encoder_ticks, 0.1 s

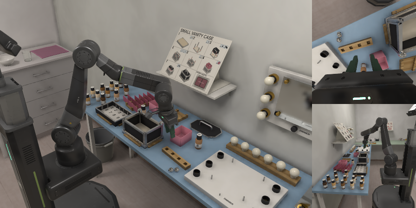R joints 45 28 78 6 65 -30, 394 -403 136, 17 -5 -98, 30 95 1, 38. Torso joints 245. Base. Camera -387 -1127 908, 60 63 -50, 73 -69 0
2565,2361,2937,2114,2791,1709,38,245,0,0,2048

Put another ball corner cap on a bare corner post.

2608,2421,2862,2071,2869,1776,38,245,0,0,2048
